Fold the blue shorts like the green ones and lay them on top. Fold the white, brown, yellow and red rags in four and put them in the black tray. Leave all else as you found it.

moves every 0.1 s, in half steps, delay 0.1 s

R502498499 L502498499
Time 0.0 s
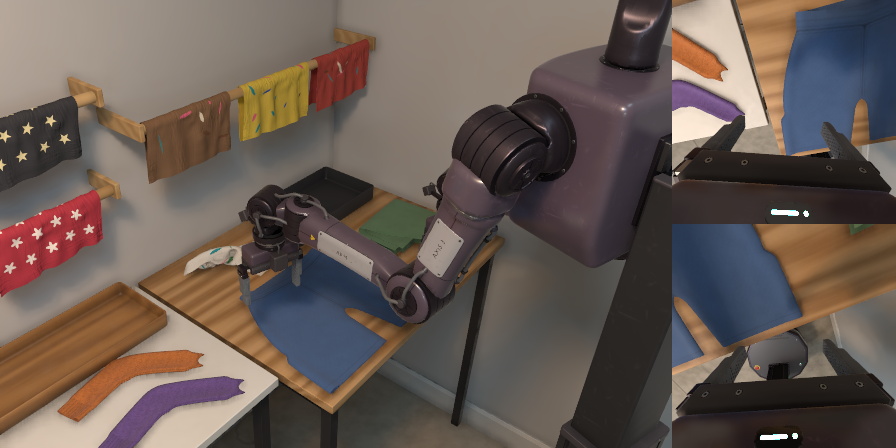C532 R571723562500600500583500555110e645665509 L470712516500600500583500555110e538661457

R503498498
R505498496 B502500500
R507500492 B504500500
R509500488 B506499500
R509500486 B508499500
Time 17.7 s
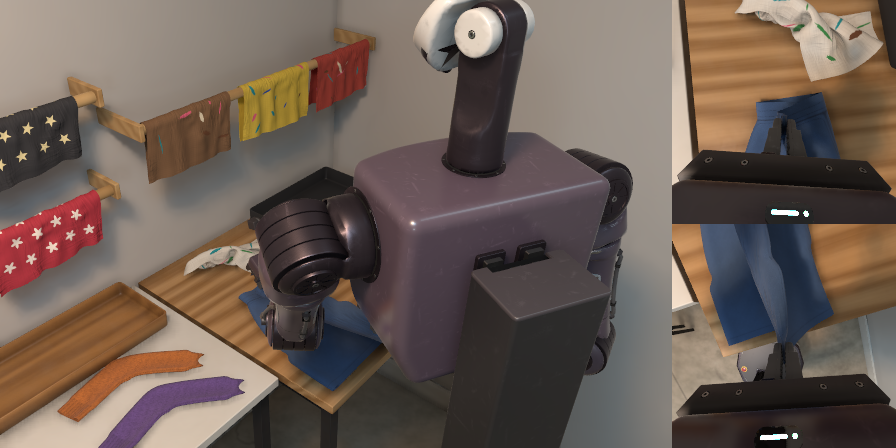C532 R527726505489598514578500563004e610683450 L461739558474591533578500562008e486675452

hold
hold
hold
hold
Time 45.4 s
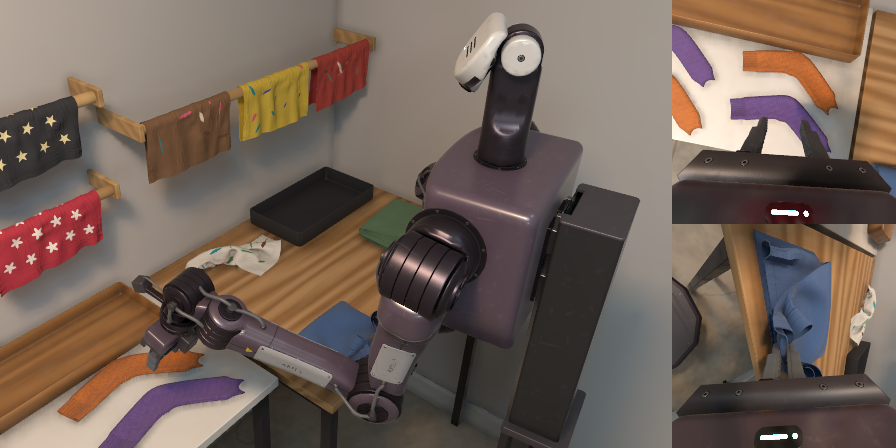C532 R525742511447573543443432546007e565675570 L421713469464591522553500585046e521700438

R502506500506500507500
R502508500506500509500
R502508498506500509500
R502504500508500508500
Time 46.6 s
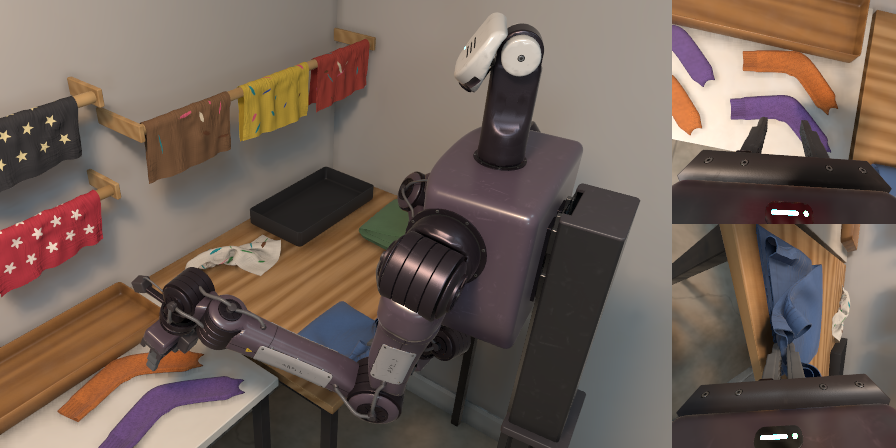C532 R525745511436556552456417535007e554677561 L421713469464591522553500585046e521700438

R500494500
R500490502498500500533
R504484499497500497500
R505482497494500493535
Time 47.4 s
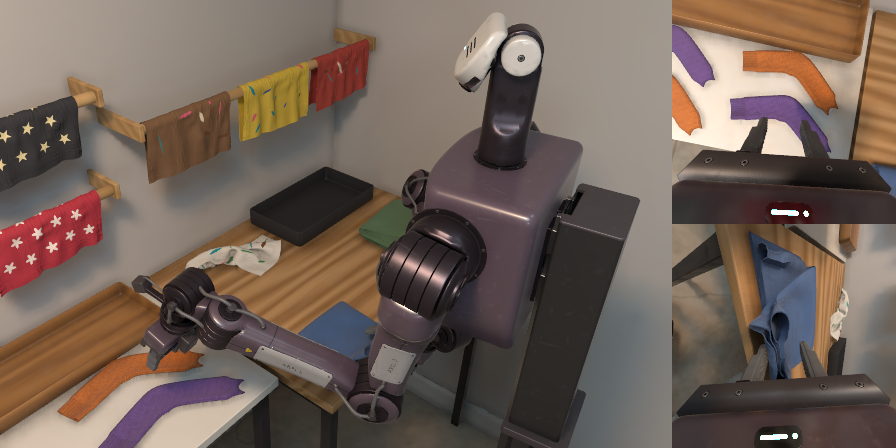C532 R526740510438560550453420537044e557677565 L421713469464591522553500585046e521700438

R507482494494500491500
R507482494494500491504
R507482496494500493500
R507482496494500493500
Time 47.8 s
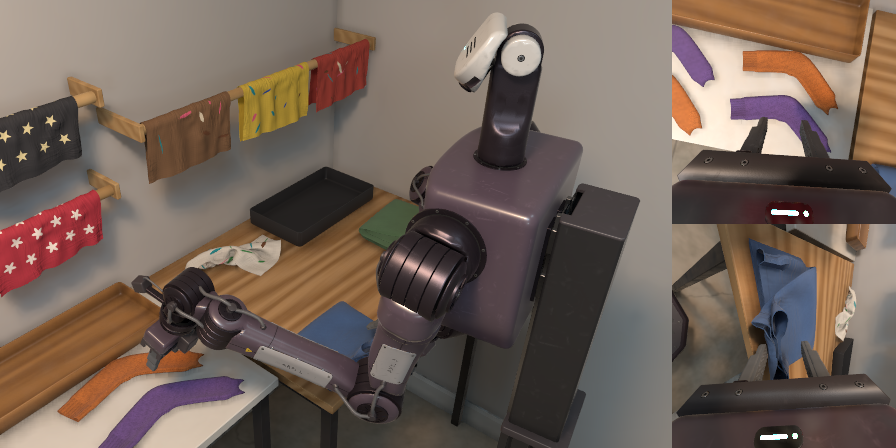C532 R527737509442567547448425542048e562676568 L421713469464591522553500585046e521700438

R507484496494500493500
R505486497495500495500
R503490497497500497500
R503492497497500497500
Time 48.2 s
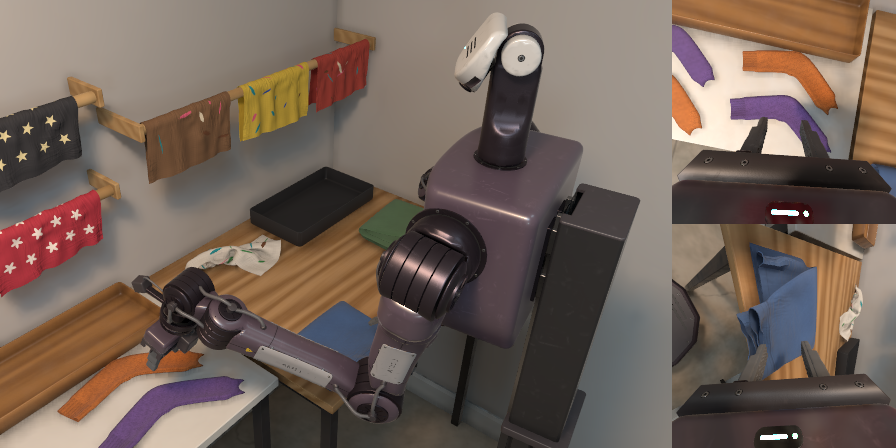C532 R528733509446571544444430545048e567676570 L421713469464591522553500585046e521700438

hold
hold
hold
hold
R493500504497500497503
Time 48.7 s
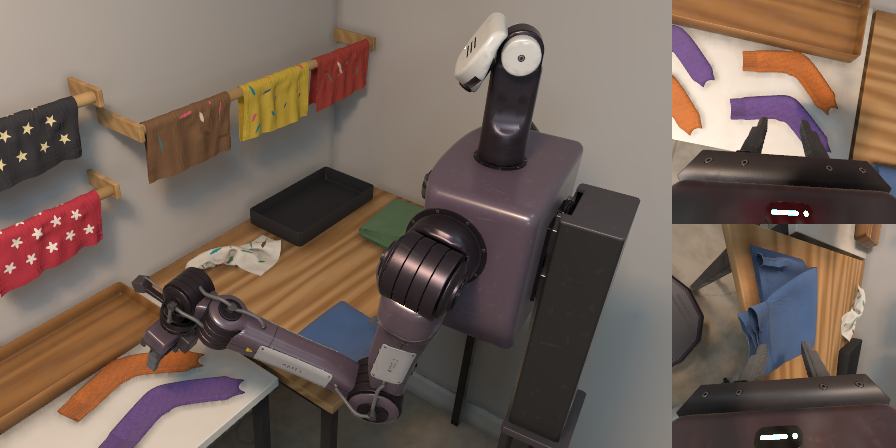C532 R529732508447573543443432546048e569677571 L421713469464591522553500585046e521700438

R484500510492500492504
R473500518489500486500
R466498522486500481505
R464498522484500481500
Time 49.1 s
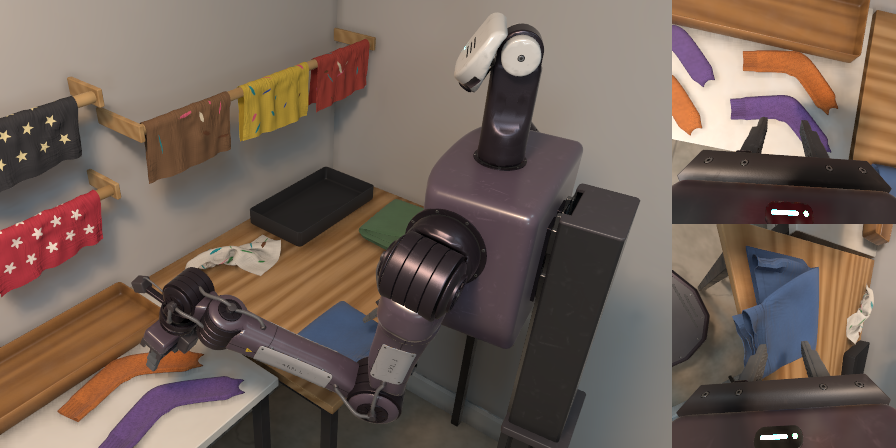C532 R525732511452578539439438549048e576677573 L421714469464591522553500585046e521700438

R464498520484498483500
R464498520484498483500
R464498522486500481503
R468498521486500481500
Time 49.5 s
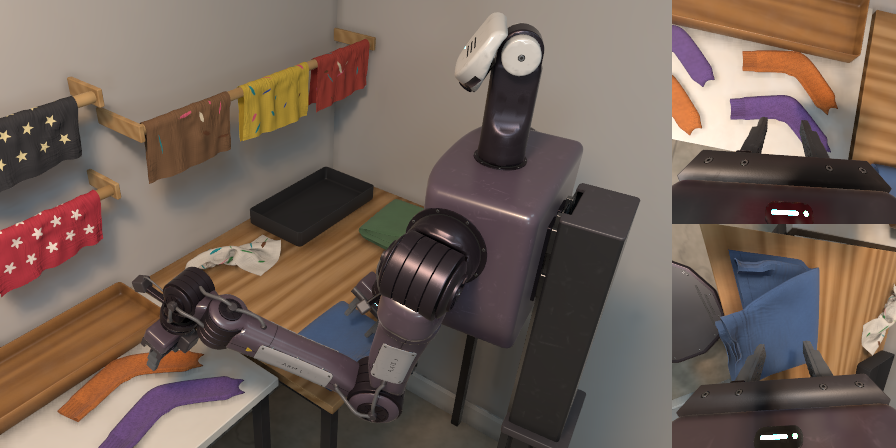C532 R516732516464589528431455556053e598686565 L422713470464591522553500585046e521700438

R470500521486500481500
R471504519486500481500
R473506516486502481500
R472508514484502481500
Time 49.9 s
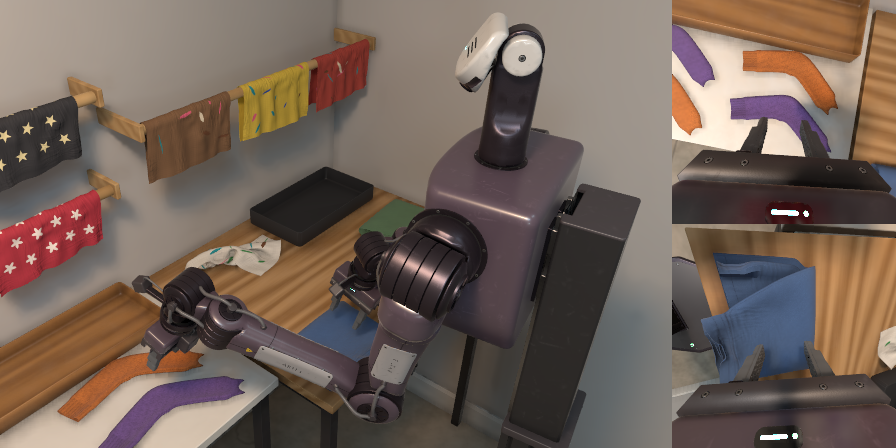C532 R509732521479596517425473560056e605699537 L422713469464591522553500585046e521700438

R472510514484500481500
R474514514486500481500
R476516513486500481500
R476518513486500481500
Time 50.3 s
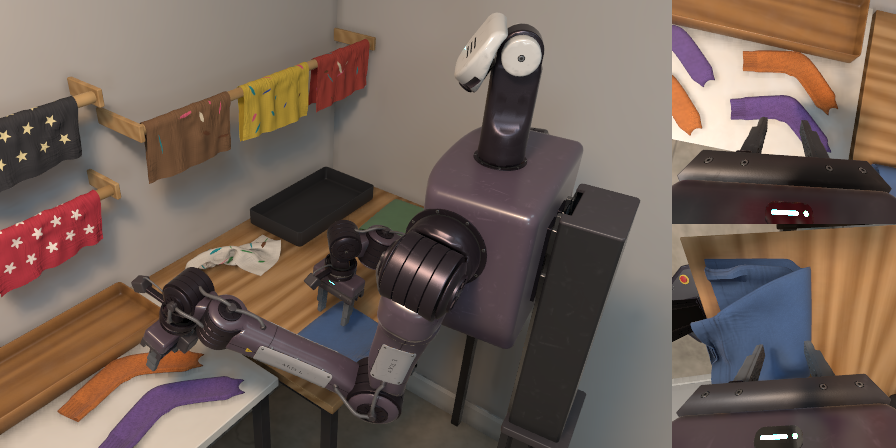C532 R503735524494600505422492563056e594702519 L421713469464591522553500585046e521700438

R478520511486500481500
R481520508486500483500
R485518507489500486500
R491512506492500490500
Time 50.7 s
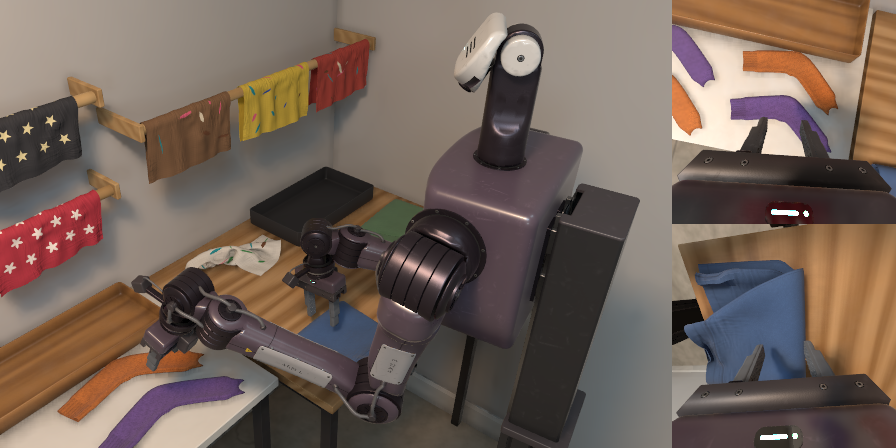C532 R497740527509599493423511562056e580702513 L421714469464591522553500585046e521700438

R495508503494500493500
R498504502497500497500
R500500502
hold
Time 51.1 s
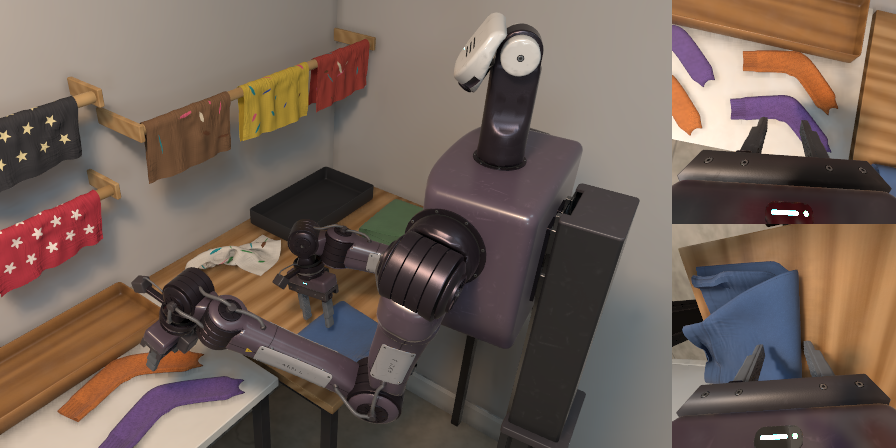C532 R496742528515598488423519561056e575701513 L421714469464591522553500585046e521700438

R502498500
R502500500
R502510500
R502520500
R502524502
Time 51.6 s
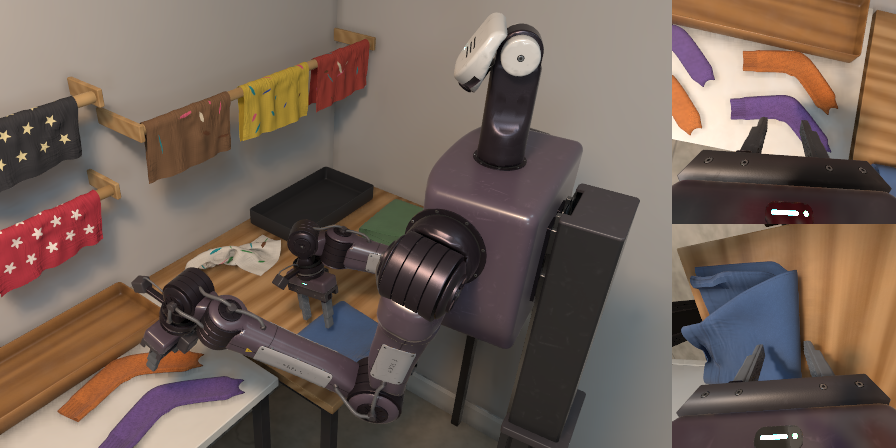C532 R495743528515598488423519562056e575701513 L421714469464591522553500585046e521700438

R502524502
R502520502
R502516500
R502512500
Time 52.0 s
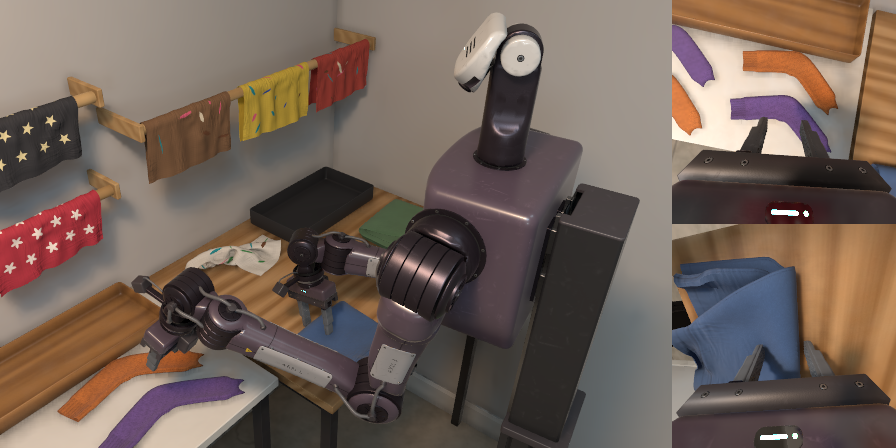C532 R495748528515598488423519561056e575701513 L421713469464591522553500585046e521700438

R502508500
hold
R504506499
R504504499
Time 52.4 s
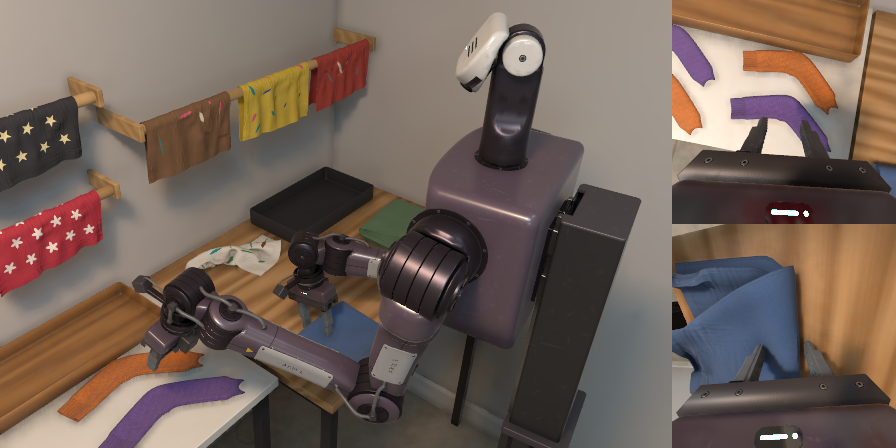C532 R495749528514598489423518562056e575701513 L422713469464591522553500585046e521700438

hold
hold
hold
hold
R504504499498500498495
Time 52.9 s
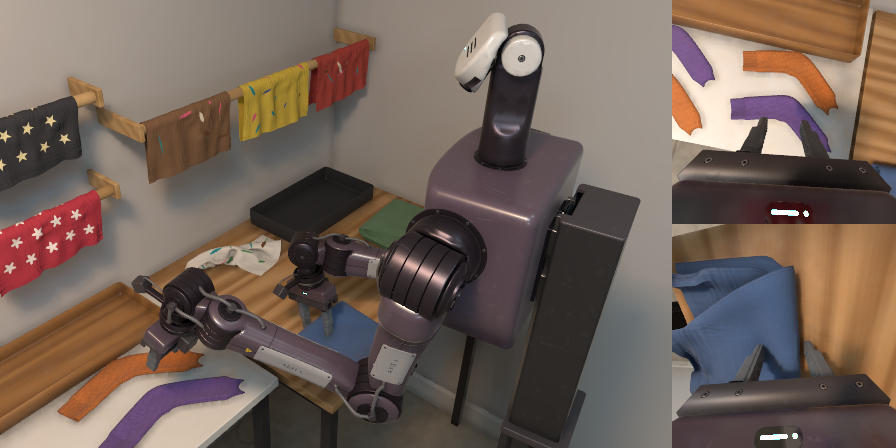C532 R495749528514598489423518562056e575701513 L421713469464591522553500585046e521700438

hold
R505504497500500500490
hold
R507504496498500498485
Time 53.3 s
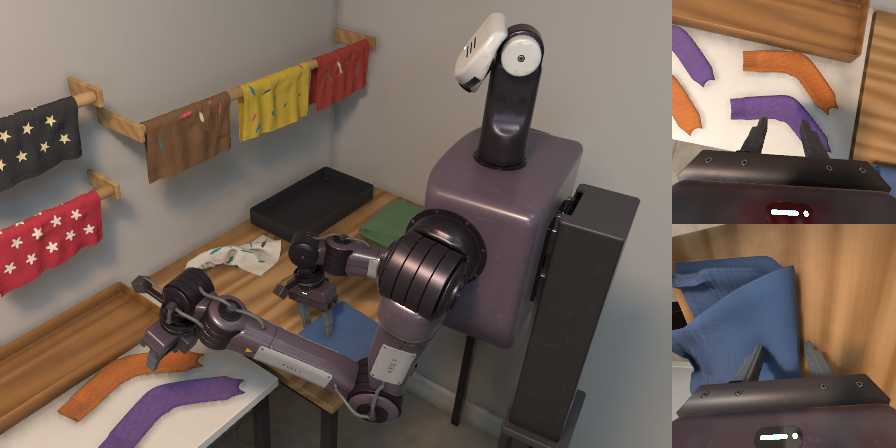C532 R495749528514598489423518562054e576701513 L421714469464591522553500585046e521700438

R507502496
R507502496500500500493
R507502496
R505502497500500500496
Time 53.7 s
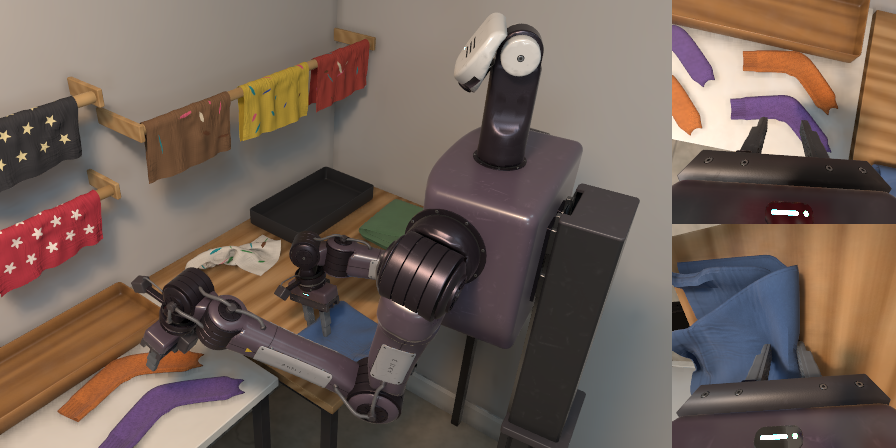C532 R496750527514598488423519562035e576701513 L421713469464591522553500585046e521700438

R505504497
R505504497500500500494
R505504497
R506506499500500500494
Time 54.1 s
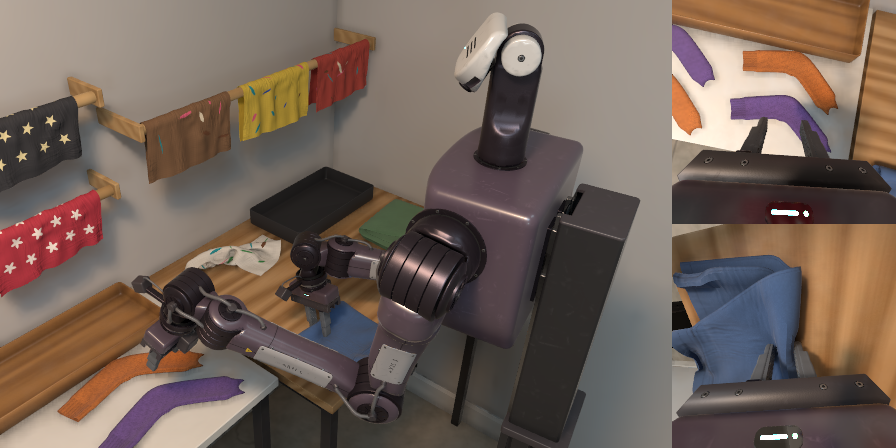C532 R497749526515598488423519562027e577701513 L421713469464591522553500585046e521700438

R506506499
R506506499500500502493
R506506499
R504506499500500500490
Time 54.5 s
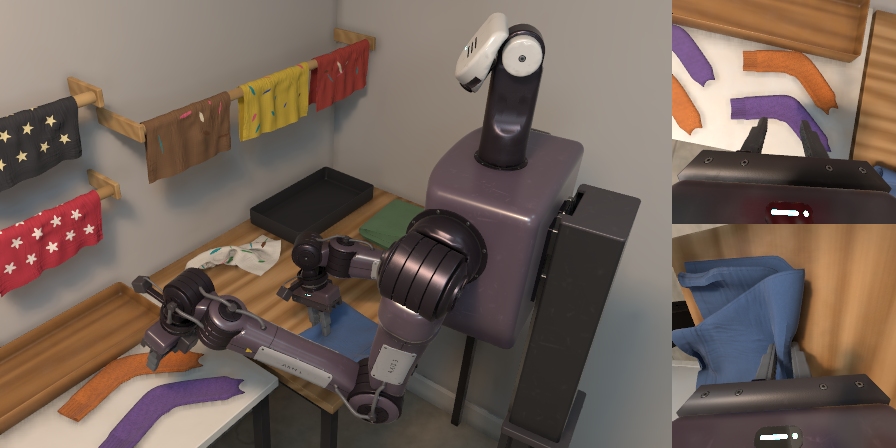C532 R498749526515598488423519561019e577701512 L421713469464591523553500585046e521700438

R507506496500500500491
R509506496500500502492
R507506496500500502492
R505506497500500500492
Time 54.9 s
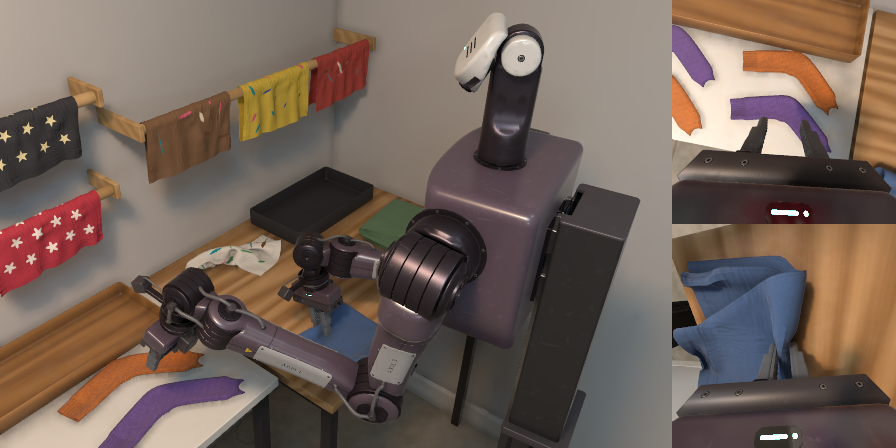C532 R498749525515598488423519561016e578701512 L421714469464591522553500585046e521700438

R506504499502500500493
R506506499502500500493
R506508499500500500493
hold
hold
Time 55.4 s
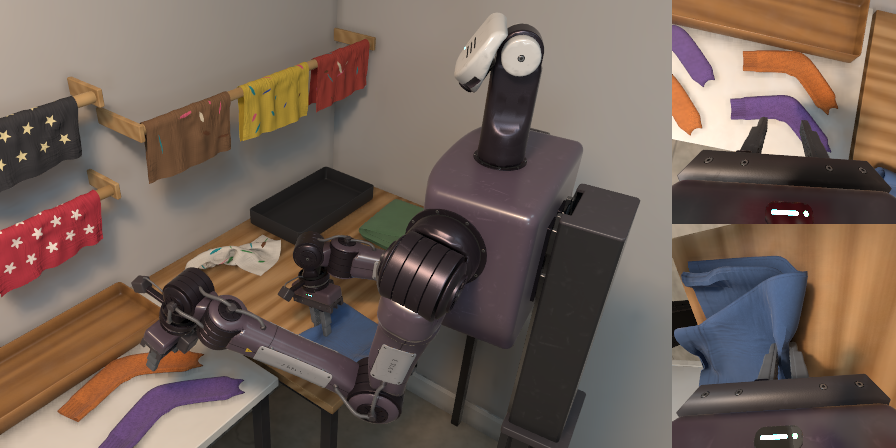C532 R498749525515598488423519561014e578701512 L421713469464591522553500585046e521700438

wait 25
R506496499503500503500
R508482498506500507500
R508466498506500509500
R506452499509502512500
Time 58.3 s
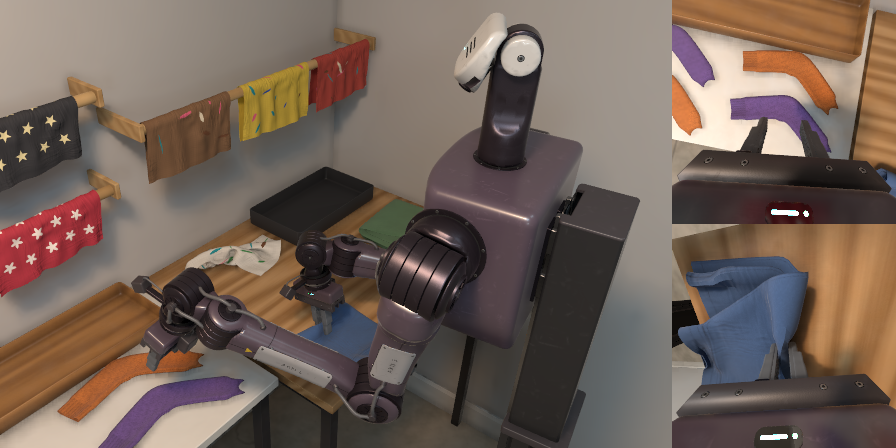C532 R499747525513599490423516562013e580702512 L421714469464591522553500585046e521700438

R508446498511502512500
R508444498509500512500
R510444498511500514500
R512446499514500515500
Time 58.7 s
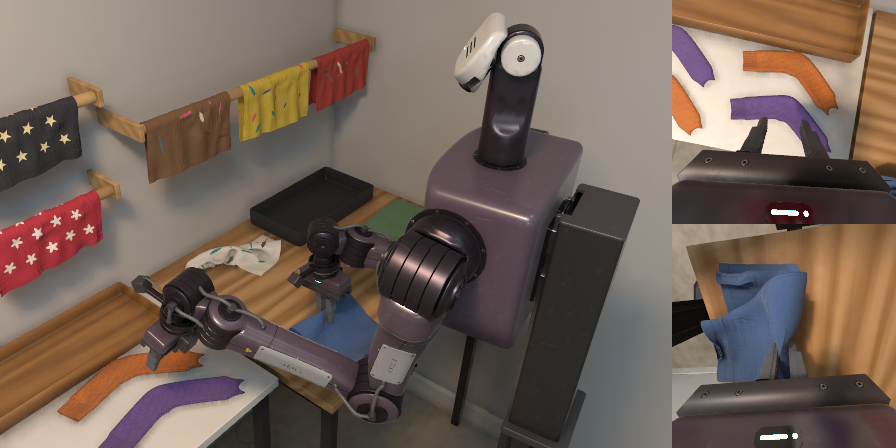C532 R500736525504600497422505563013e585702514 L421713469464591522553500585046e521700438

R515448501512500516500
R516450500512500516500
R516454500511500514500
R515460501509500512500
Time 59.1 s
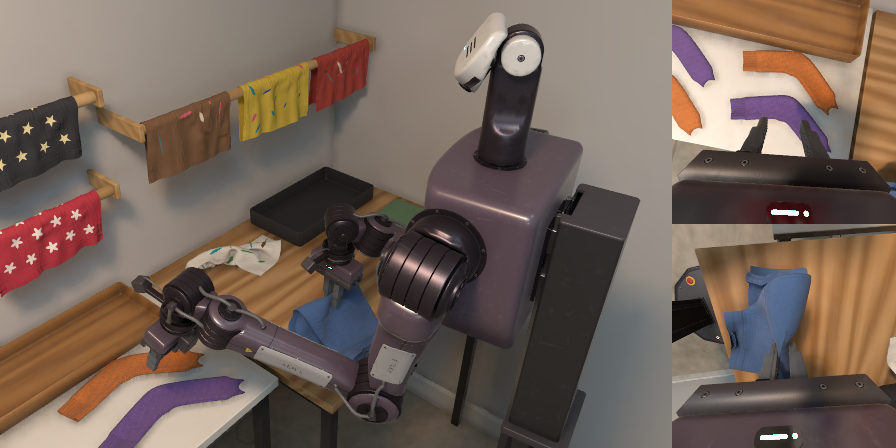C532 R503724524492599507423489563013e592702519 L421713469464591522553500585046e521700438

R513470501508500510500
R509478502506500507500
R504488501
hold
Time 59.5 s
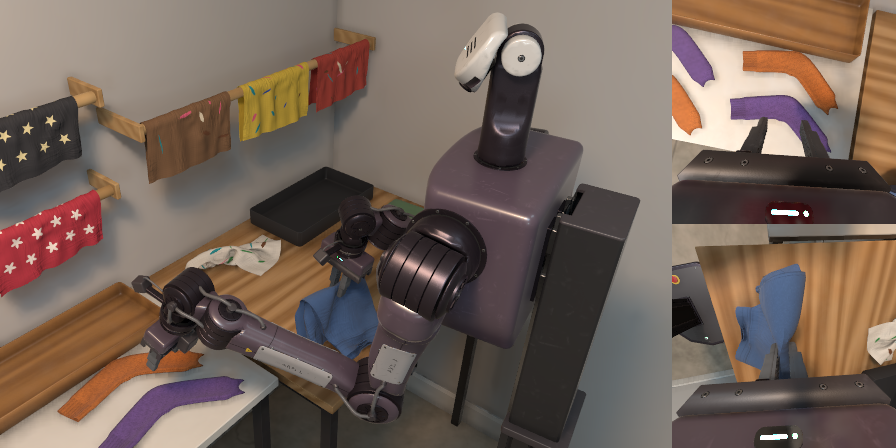C532 R505717525484598513424480562013e596702523 L421713469464591522553500585046e521700438

hold
hold
hold
hold
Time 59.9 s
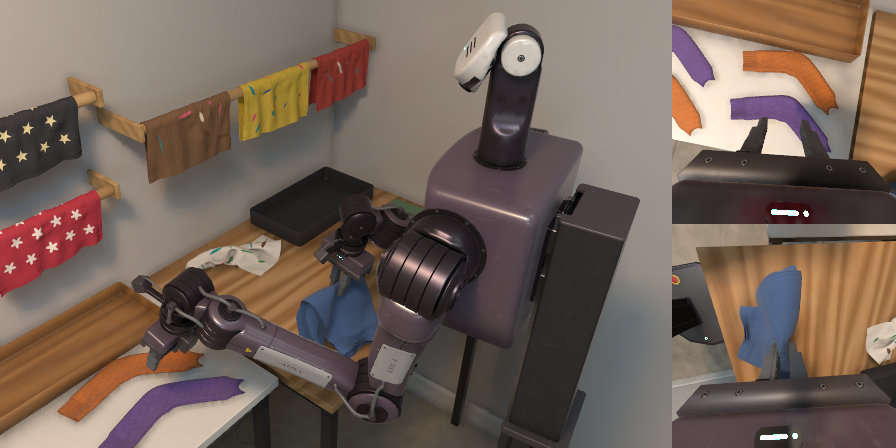C532 R505717525484598512424480562013e595702523 L421713469464591522553500585046e521700438

R504498499502500502500
hold
hold
hold
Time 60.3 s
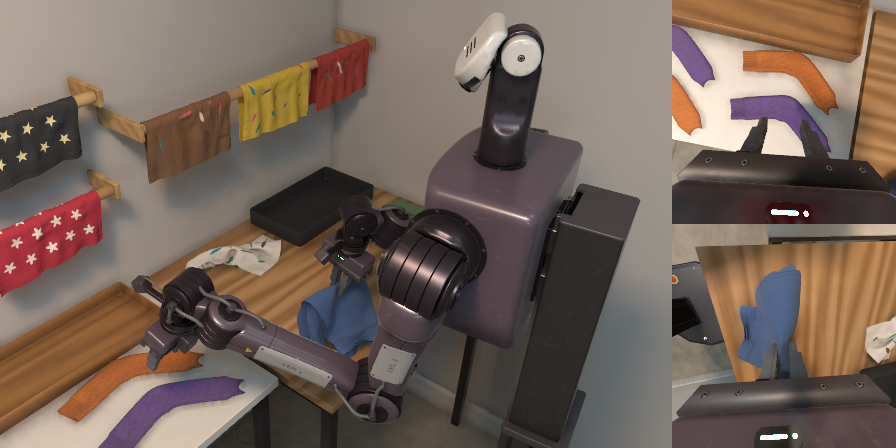C532 R506717525484598513424479562013e596702524 L421713469464591522553500585046e521700438

hold
hold
hold
hold
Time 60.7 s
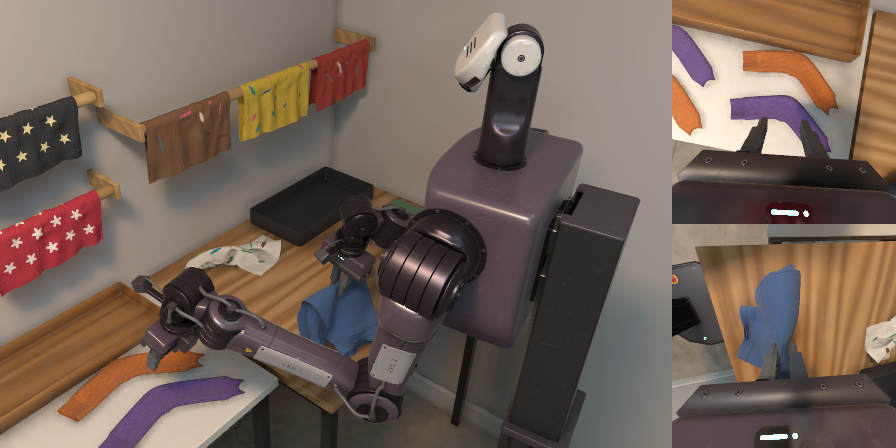C532 R506717525484598513424479562013e596702524 L421713469464591522553500585046e521700438

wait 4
R502494500e498494498 L502492500e498494500
R502480500e498482498 L502480500e498480500
R502464500e496466499 L502464500e496466501
R502452500e494460499 L504452499e496458501
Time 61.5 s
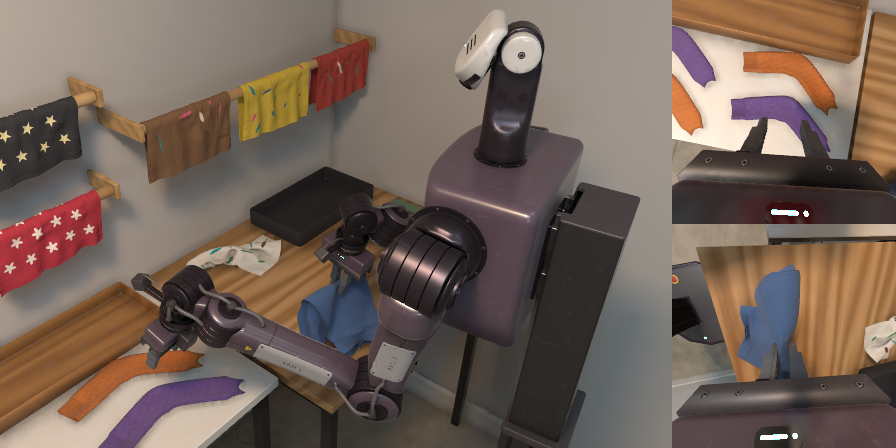C532 R506715525484598513424479562013e596700524 L421711469464591522553500585046e521698438

R502446500e491460498 L504446499e494458501
R502452500e494460499 L502452500e494460501
R502458500e496460501 L502458500e496460501
R502460500e498460500 L502460500e498460498
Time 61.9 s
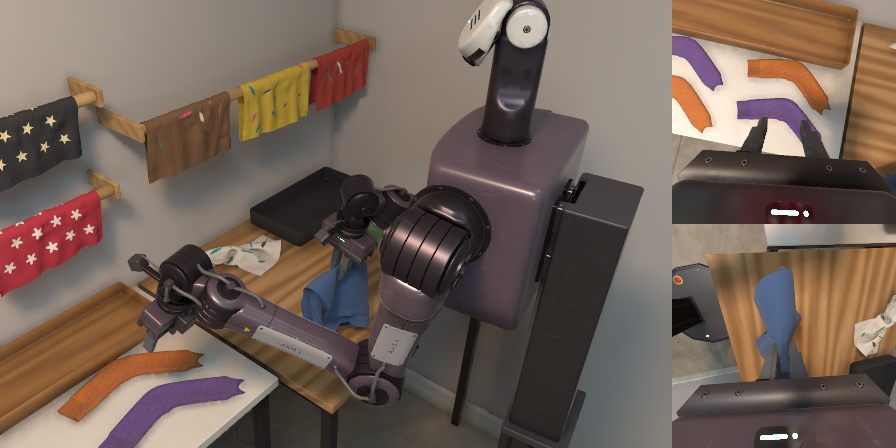C532 R505704525484598513424479562013e595691524 L421701469464591522553500585046e520689439

R502460500e498460500 L502460500e498460498
R502466500e502460502 L502468500e499460496
R502482500e504470501 L502484500e501472494
Re502488502
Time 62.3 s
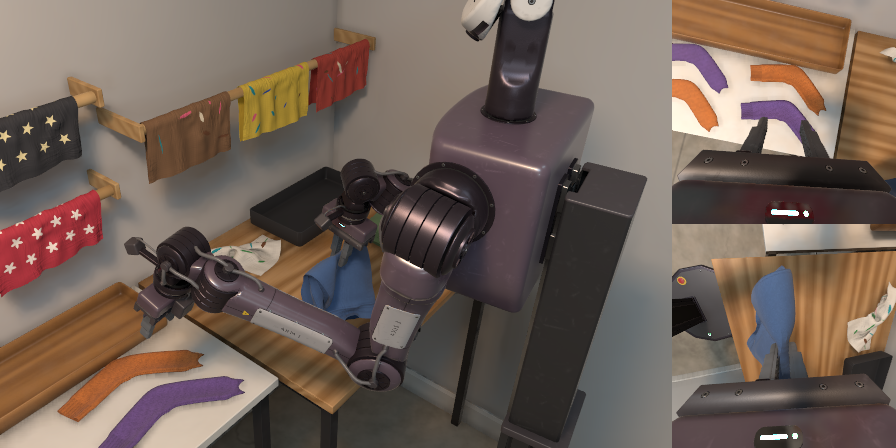C532 R505696525484598513424479562013e595682524 L421693469464591522553500585046e521680439

hold
hold
hold
hold
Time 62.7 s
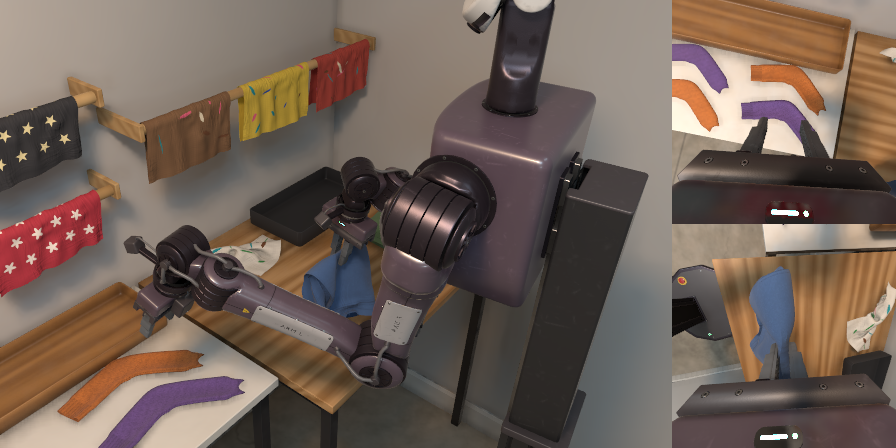C532 R505696525484598513424479562013e596681524 L421693469464591522553500585046e521679438

hold
B500499499
B501492496
B502481492
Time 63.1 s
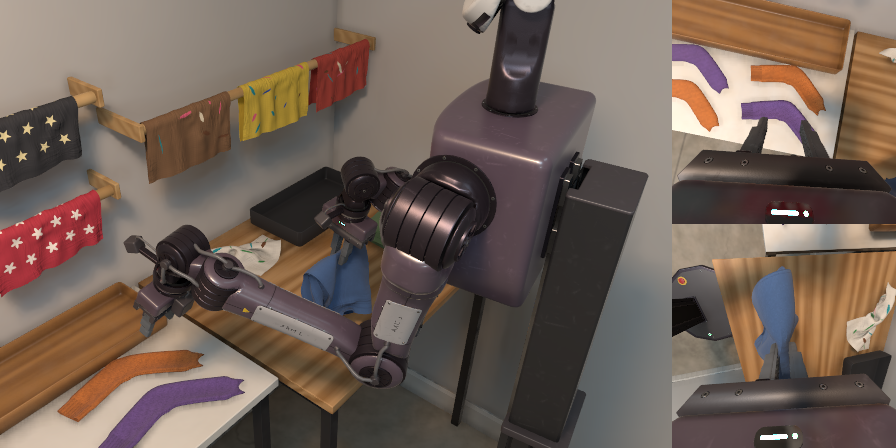C532 R505696525484598513424479562013e596681524 L421692470464591523553500585046e521679438

L506496507 B504469487
B505459482
B506451478
B506445475
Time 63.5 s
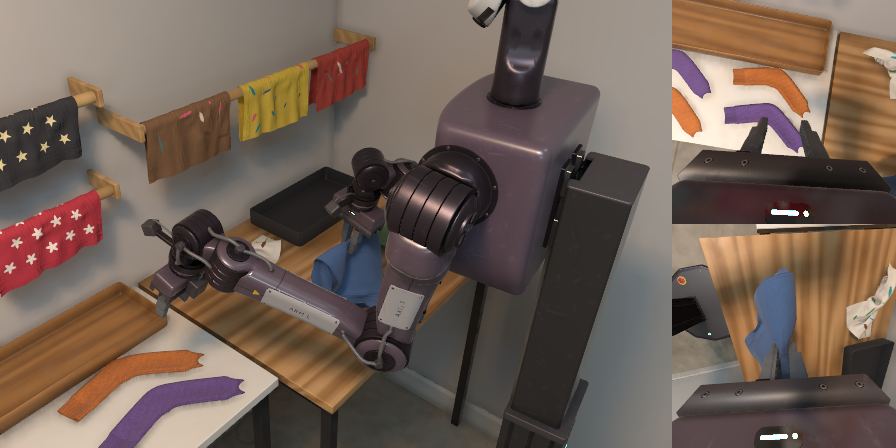C532 R513696538484598514427479564013e604681534 L427692486465591524556500583046e525679451

B507442474
B507440474
B506440473
B506443474
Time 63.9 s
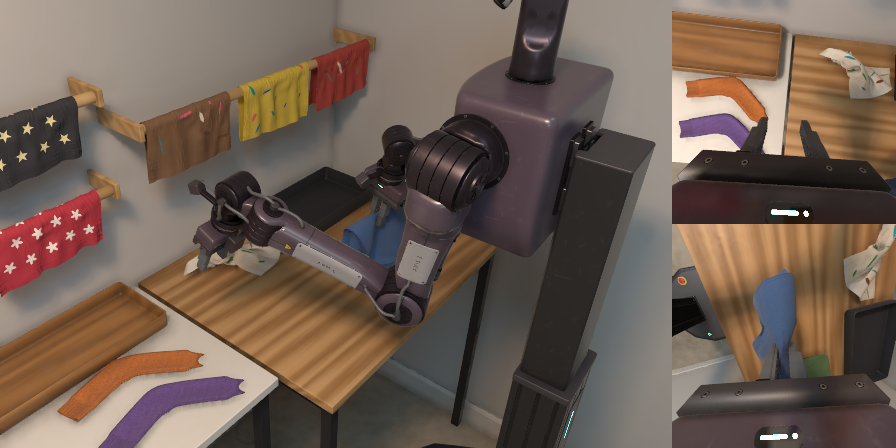C532 R531696567485598515432479570013e621681555 L441692522467591527563500578046e536679479

B506447476
B505453479
R500498496500500500500 B504461483
B504471487
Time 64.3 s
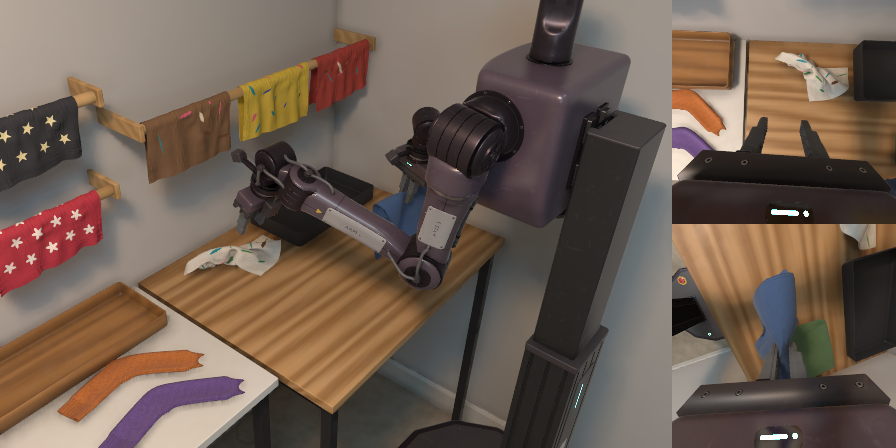C532 R550696592486598516437479575013e638681573 L457692554469591529568500573046e549679503

B503482491
B501493496
hold
hold
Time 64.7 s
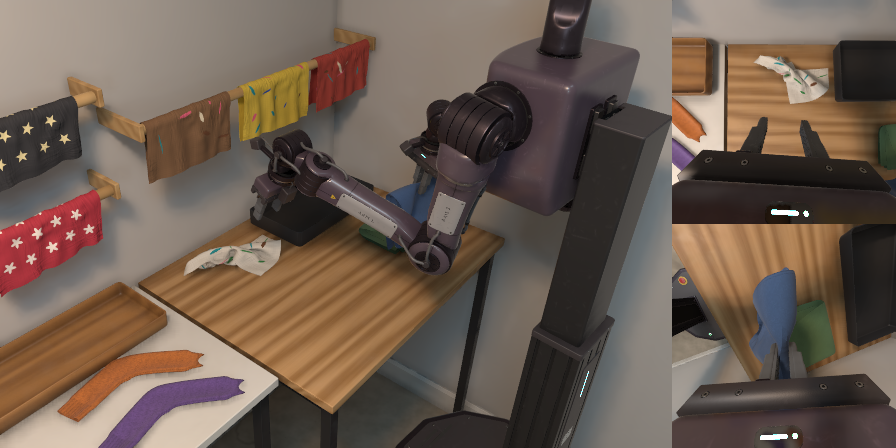C532 R558696601487598516439479577013e645681580 L464692566470591529570500571046e554679512

hold
hold
hold
hold
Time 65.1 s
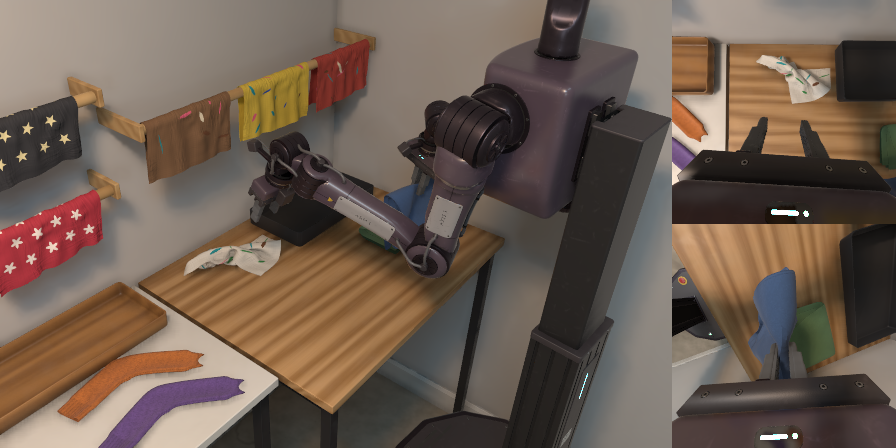C532 R557696600487598516439479577013e645681579 L463692564470591530570500571046e553679512

hold
hold
hold
hold
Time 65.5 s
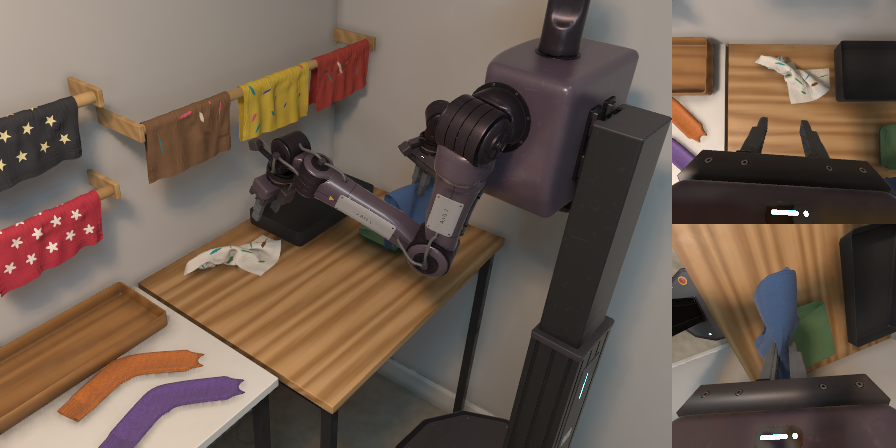C532 R557696600487598516439479577013e645681579 L463692565470591530570500571046e553679512

hold
hold
hold
hold
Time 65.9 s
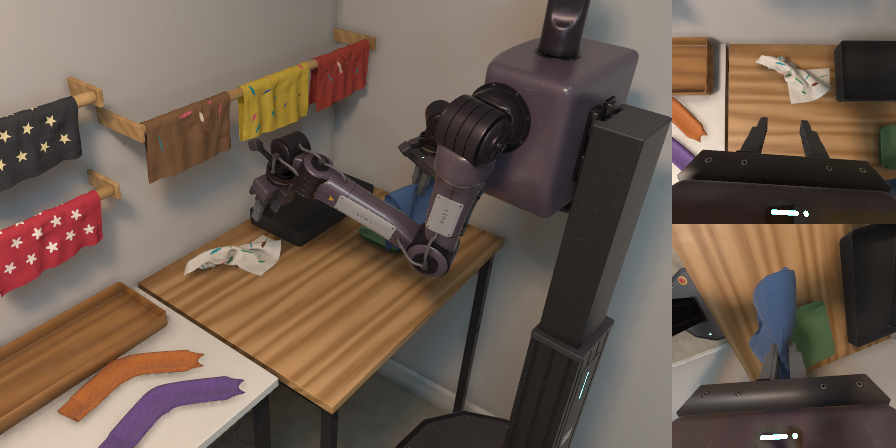C532 R557696600487598516439479577013e645681579 L463692565470591530570500571046e553679512

hold
hold
hold
hold
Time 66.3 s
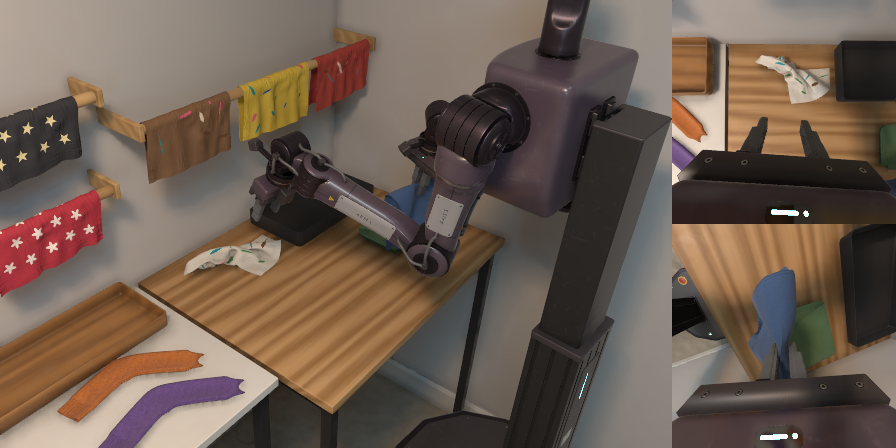C532 R557696600487598516439479577013e645681579 L463692565470591530570500571046e553679512

hold
hold
hold
hold
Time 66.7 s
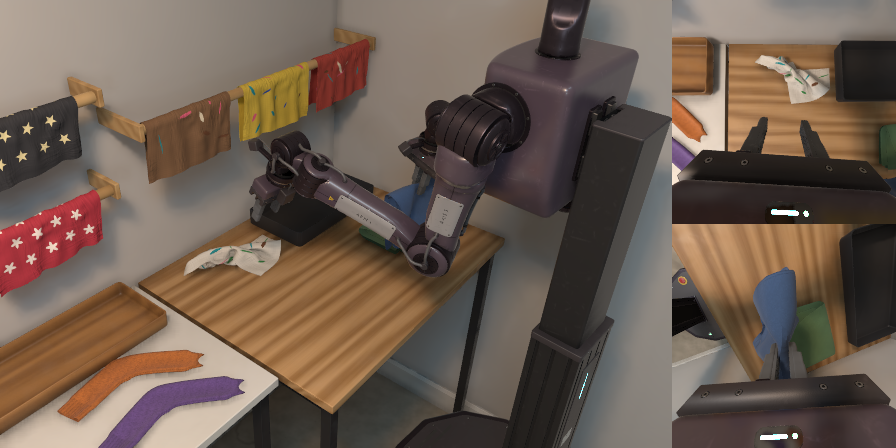C532 R557696600487598516439479577013e645681579 L463692565470591530570500571046e553679512

hold
hold
hold
hold
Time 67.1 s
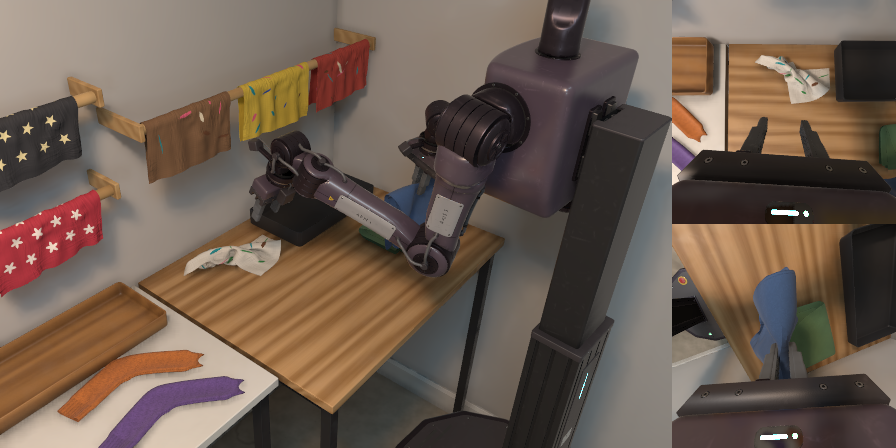C532 R557696600487598516439479577013e645681579 L463692565470591530570500571046e553679512

hold
hold
hold
hold
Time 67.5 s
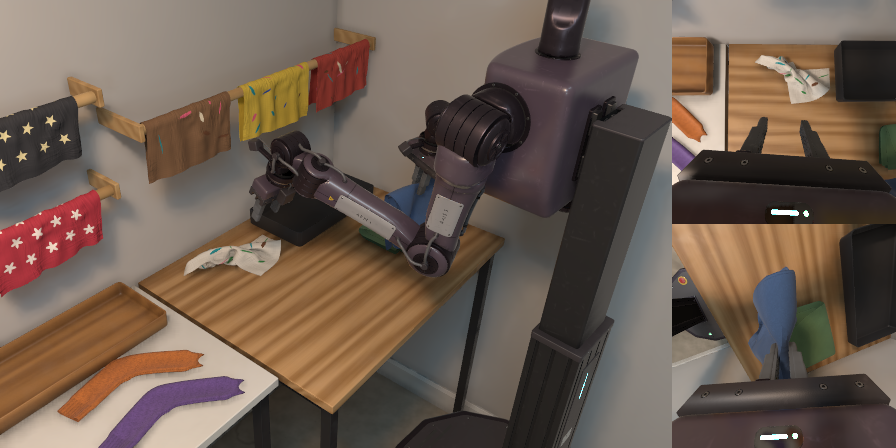C532 R557696600487598516439479577013e645681579 L463692565470591530570500571046e553679512

hold
hold
hold
hold
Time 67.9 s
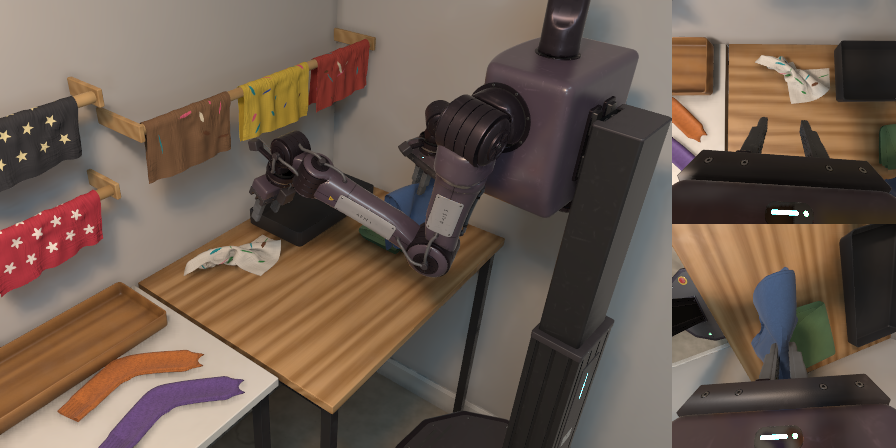C532 R557696600487598516439479577013e645681579 L463692565470591530570500571046e553679512

hold
hold
hold
hold
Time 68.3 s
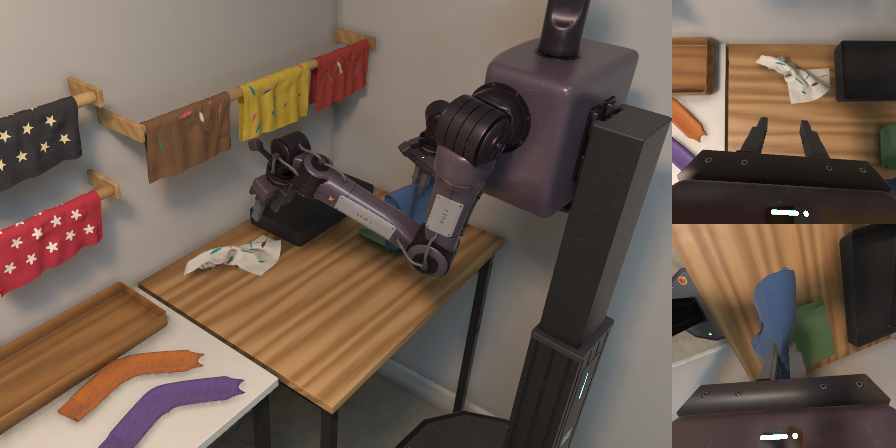C532 R557696600487598516439479577013e645681579 L463692565470591530570500571046e553679512

R511498508500498500500
R518498520500496500500
R525500530501492502500
R530502537501490502500
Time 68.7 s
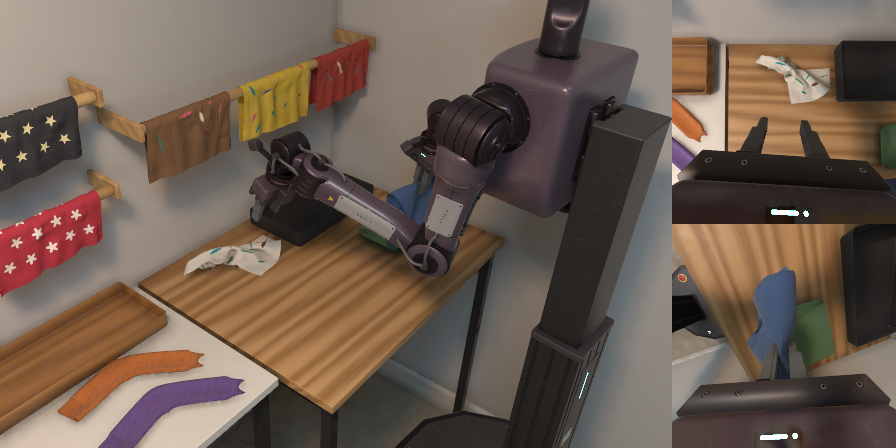C532 R559696602487598516438480576013e646681578 L463692565470591530570500571046e553679512

R531504538500490500500
R527504538500490500500
R524506537502490499500
R523508535502490499500
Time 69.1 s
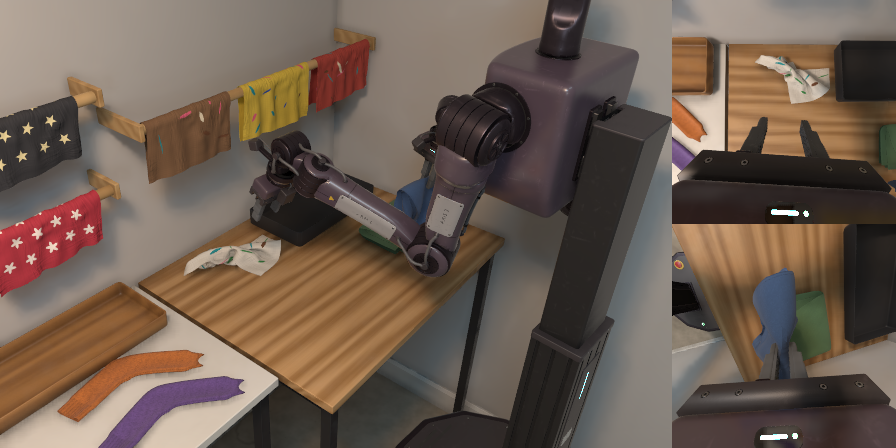C532 R565697611485598514432480570013e649680571 L463692565470591530570500571046e553679512

R522508534500490500500
R519510531500490500500
R513516533499488498500
R511524537498490496500
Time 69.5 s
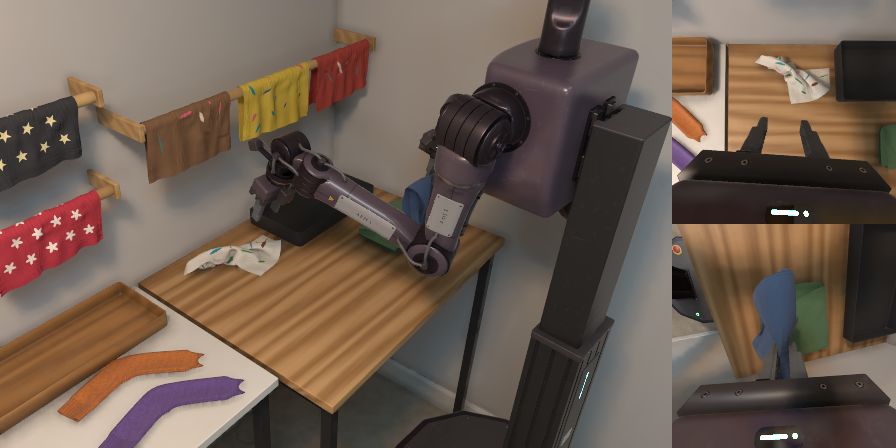C532 R569699619485598513426480565013e648680566 L463692565470591530570500571046e553679512

R503530534498490496500
R495532531497490495500
R488530526497494495500
R481526520496498495500
